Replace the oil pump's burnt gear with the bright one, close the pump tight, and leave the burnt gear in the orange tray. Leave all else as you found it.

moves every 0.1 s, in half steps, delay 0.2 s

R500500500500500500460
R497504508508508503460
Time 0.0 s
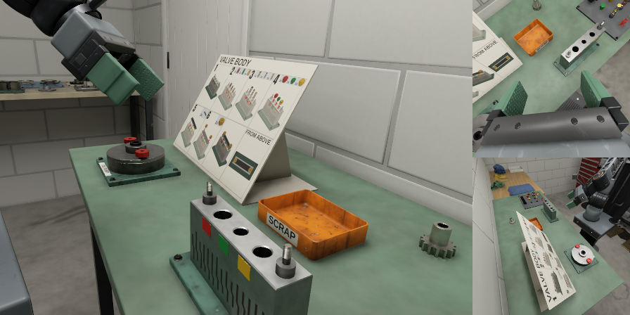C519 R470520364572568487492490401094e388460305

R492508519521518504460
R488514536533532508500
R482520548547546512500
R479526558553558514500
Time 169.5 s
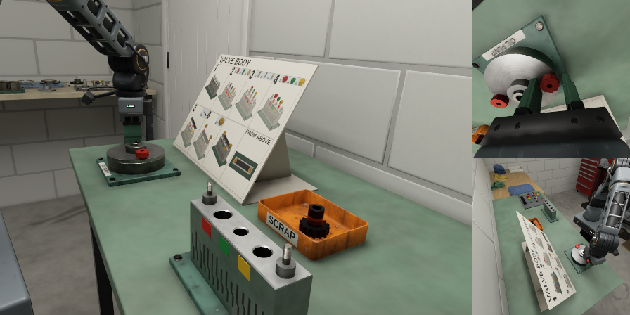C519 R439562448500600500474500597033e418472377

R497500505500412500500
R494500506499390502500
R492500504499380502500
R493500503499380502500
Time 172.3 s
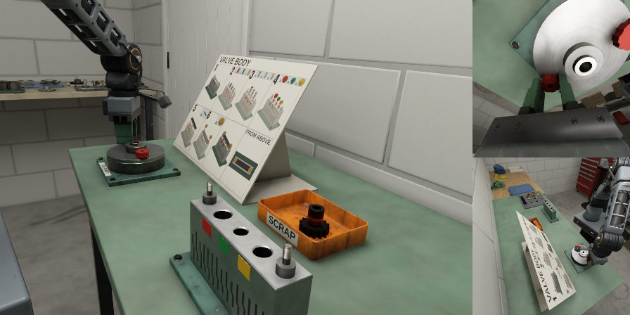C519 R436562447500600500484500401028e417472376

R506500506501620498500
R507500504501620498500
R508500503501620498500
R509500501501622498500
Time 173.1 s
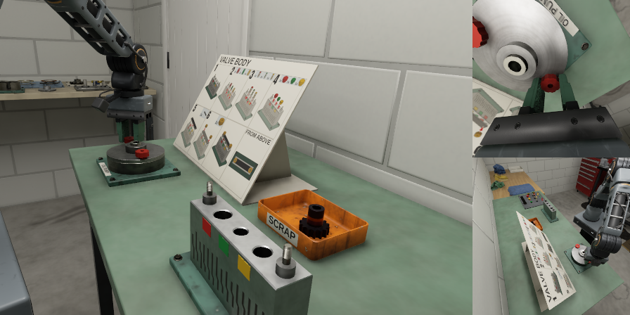C519 R438562449499600500407499538028e418473377

R503500495499600497500
R502500497499576497510
R501500498499544497505
R501500498500518500500
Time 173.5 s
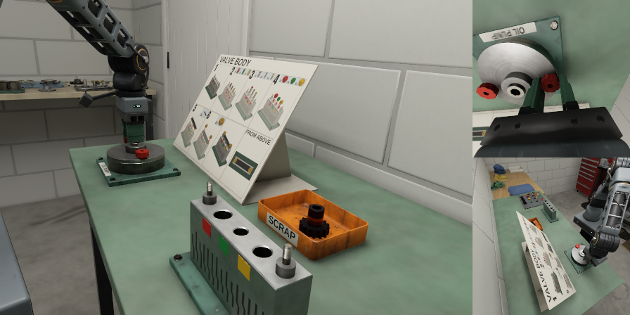C519 R439562448499600500461500592028e418472377

hold
hold
hold
R500500500
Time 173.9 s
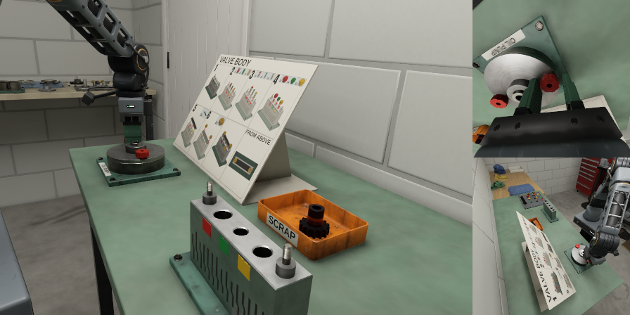C519 R440562448499600500474500597034e418472377

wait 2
R499500502500472500500
R499500504500440500500
R497500505500410500500
R494500506500390500500
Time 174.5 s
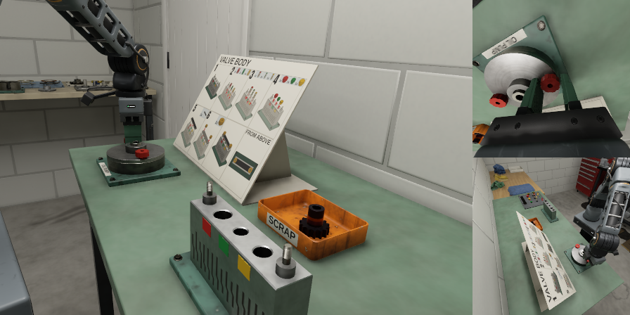C519 R439562448500600500461500592033e418473377

R494500506500380500500
R493500503500380500500
R492500502499380502500
R491500499499380502500
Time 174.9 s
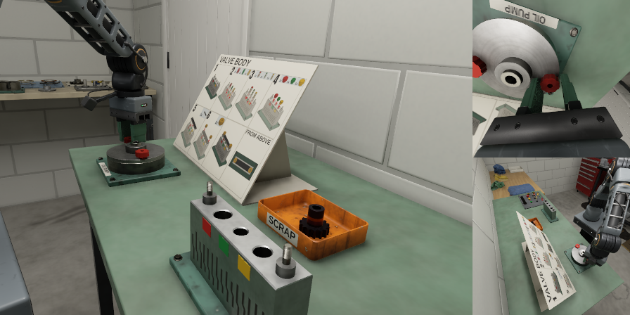C519 R438562449500600500406500535033e418473377

R492500497500378500500
R493498496500378500500
R493498496500380500500
R496500495500380500500
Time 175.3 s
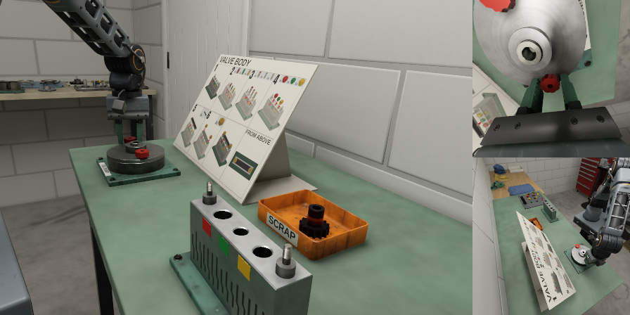C519 R437562449500600500414500449033e417472377

R498500492499380502500
R498500492499380502500
R500500493500380500500
R503500492500382500500
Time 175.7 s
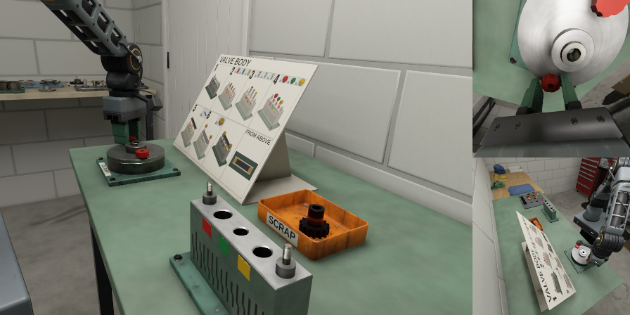C519 R436562447499600500486500401033e417472376

R503500492500400500500
R503500495500424500489
R501500498500456500500
R501500498500482500500
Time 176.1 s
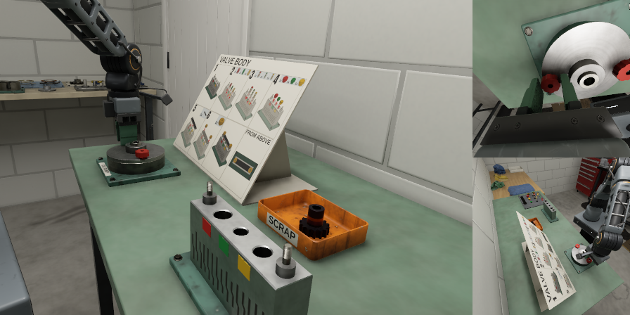C519 R436562446500600500560500420033e417471375

hold
R500500500500504500500
R499500502500530500500
R498500503500558500500
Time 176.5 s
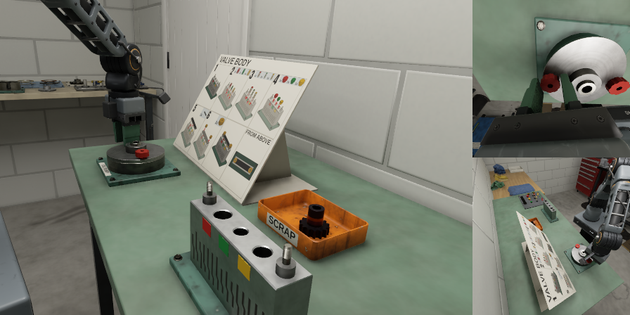C519 R436562446500600500570500429033e417471375

R498500506500588500500
R497500508500610500500
R499500509501618498492
R502500508501620498500
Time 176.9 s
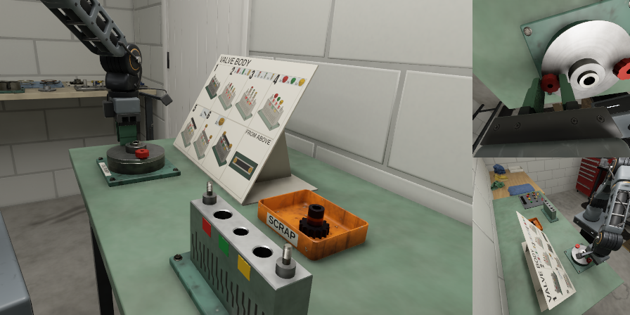C519 R436562447500600500528500404028e417471376

R503500509501620498500
R504500508501622498500
R506500506501622498500
R507500504501620498500
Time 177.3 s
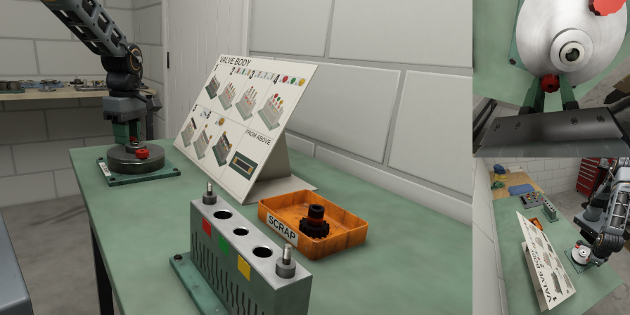C519 R436562448500600500443500418028e417472377

R508500503501620498500
R509500501501620498500
R510500499501622498500
R508500498501622498500
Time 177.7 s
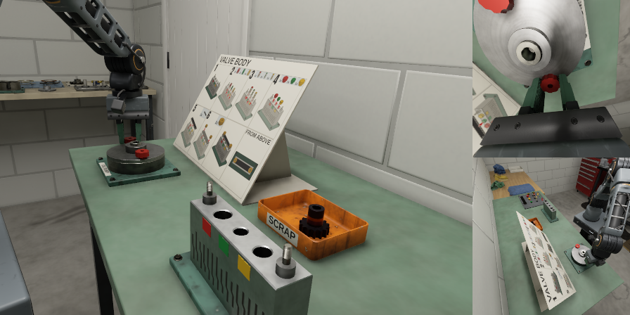C519 R437562449499600500400499493028e418473378

R508500496499620497500
R506500494499616497500
R503500495499600497500
R502500497499576497510
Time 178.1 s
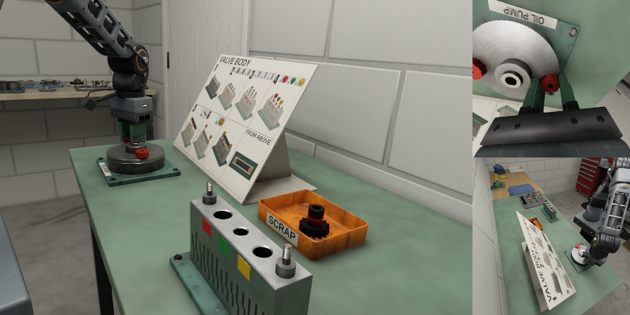C519 R439563448499600500432499574028e418473377

R501500498499544497505
R500500500500518500500
R500500500
R500500500498496499500
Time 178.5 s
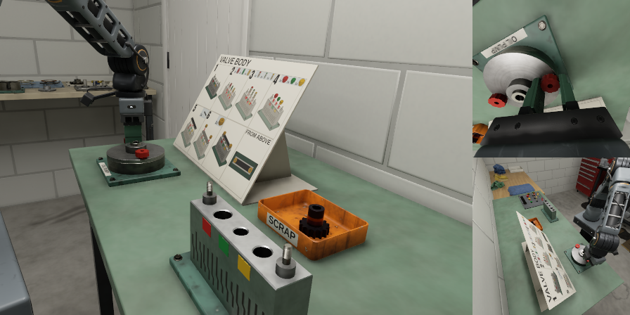C519 R440563448500600500473500596028e418472377

R500500500498472499500
R498500503500442500500
R497500505500410500500
R496500507500390500500
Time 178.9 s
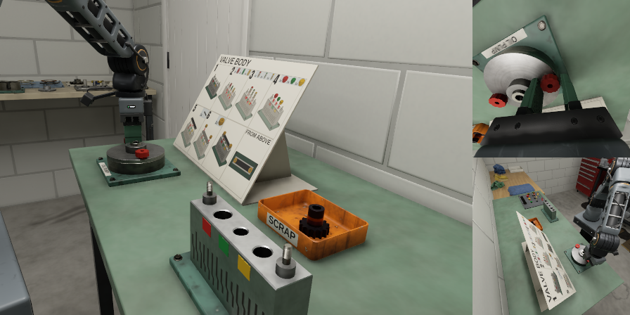C519 R439563448500600500461500592033e418473377

R494500506499382502500
R493500503499380502500
R492500502499378502500
R491498499500378500500
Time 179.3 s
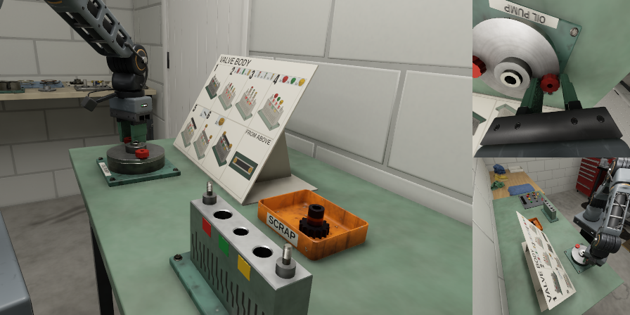C519 R438563449500600500407500536033e418473378

R492500497500380500500
R493500496500380500500
R496500495499380502500
R494498494499380502500
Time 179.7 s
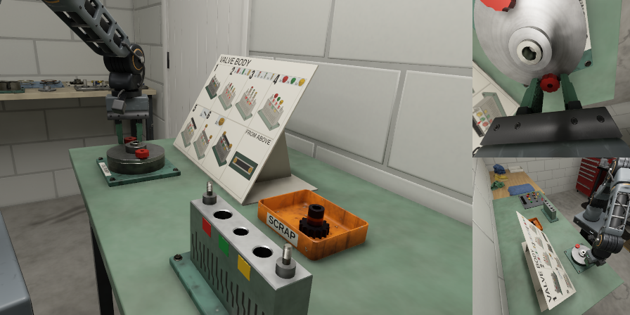C519 R437563449500600500414500449033e417472377

R496500492499380502500
R498500492500378500500
R501500491500378500500
R503498492500384500500
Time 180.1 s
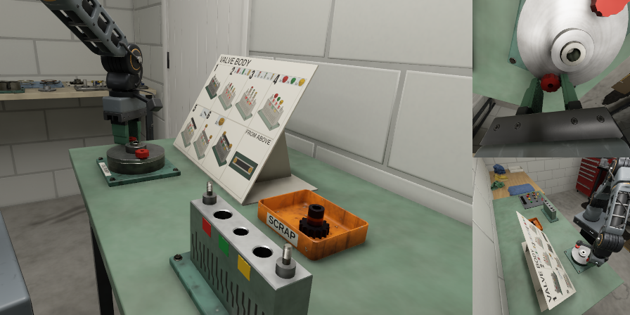C519 R436563447500600500486500401033e416472376

R503500495499402502500
R503500495499424502485
R502500497500456500500
R501500498500482500500
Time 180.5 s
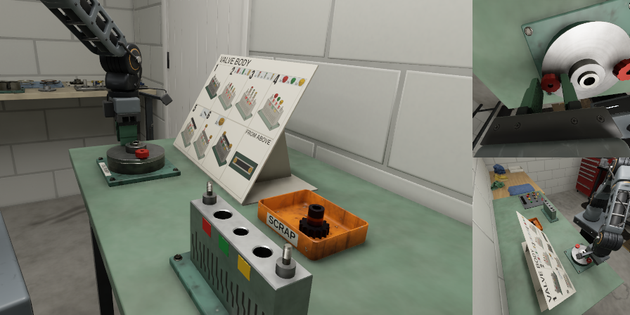C519 R436562446500600500560500420033e417471375

hold
hold
hold
hold
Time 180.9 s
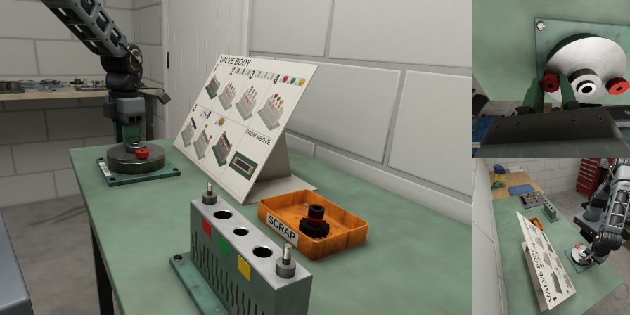C519 R436562446500600500571500429029e417471375

hold
R499500502500536500500
R497500505501572498500
R497500508501598498500
R497500508501612498500
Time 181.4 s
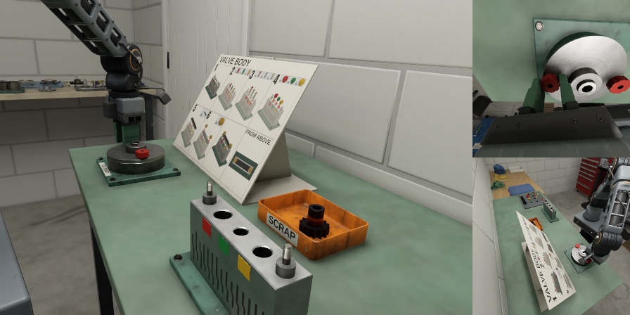C519 R436562446500600500557500418028e417471375

R499500509501620498500
R502500508501622498500
R504500508501620498500
R504500508501620498500
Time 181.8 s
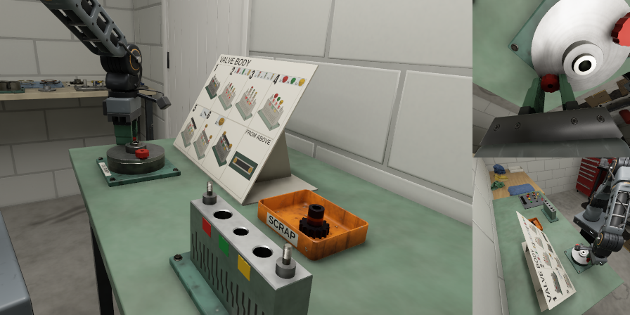C519 R436563448500600500478500402028e417472376

R506500506501622498500
R507500504501622498500
R508500503501620498500
R509500501501618498500
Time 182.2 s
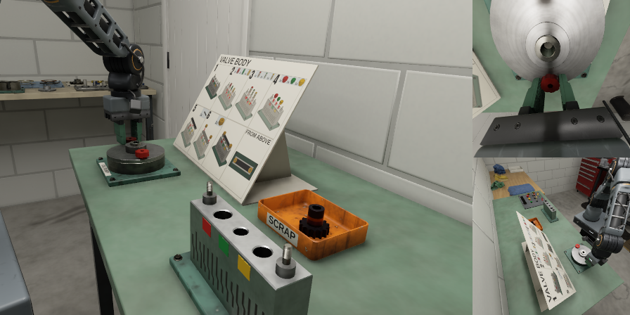C519 R437563449499600499410499457028e417473377

R507500500501606498500
R506500499499590497500
R506500499499562497500
R503500499499538497500
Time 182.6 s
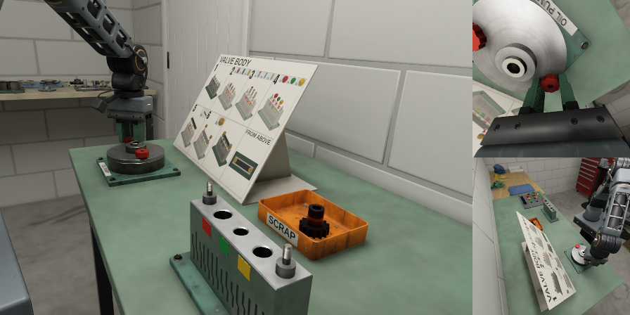C519 R438563449499600500407499536028e418473378

R503500499499530497500
R503500499501532498500
R503500499501532498500
R503500499499532497500
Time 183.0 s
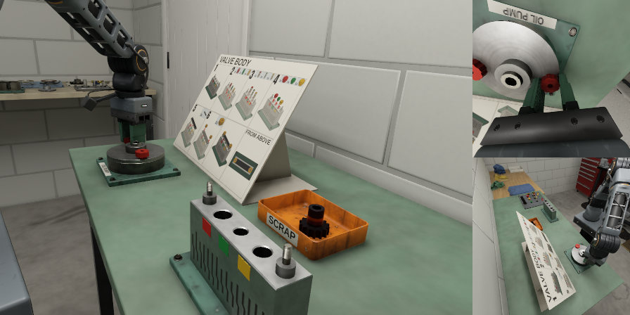C519 R439563449499600500422499563028e418473377

R501500498499532497500
R501500498500530500500
R501500498500524500500
R500500500500490500500
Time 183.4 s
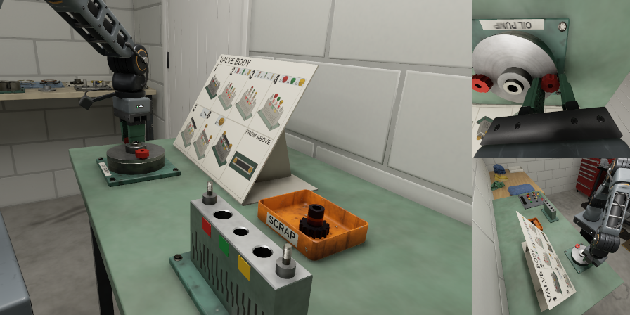C519 R439563448500600500439500579028e418473377

hold
hold
hold
hold
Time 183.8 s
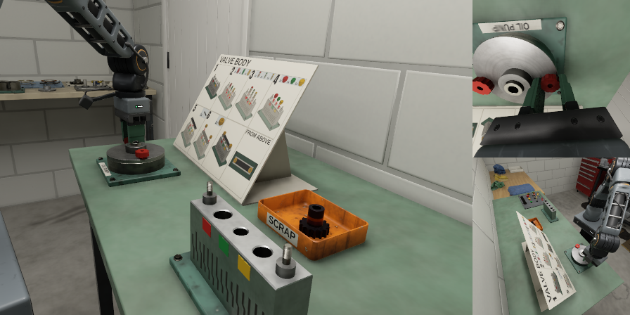C519 R439563448500600500438500578028e418473377

R499500497500510500500
R499500497498518499500
R499500497498522499500
R499500497500520500500
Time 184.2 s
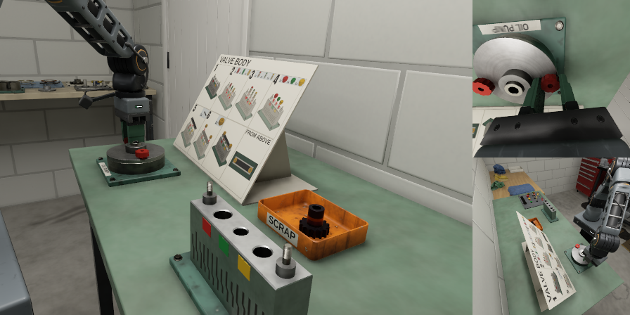C519 R439563448500600500443500582028e418473377

R499500497500514500500
hold
hold
hold
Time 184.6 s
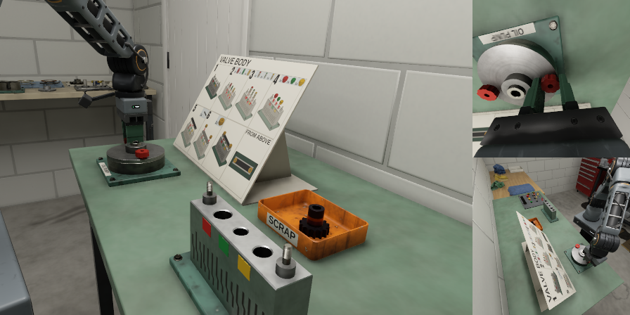C519 R439563448500600500451500587028e418472377

hold
R501500498498500499510
R501500498498500499506
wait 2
R500500500500500500500
hold
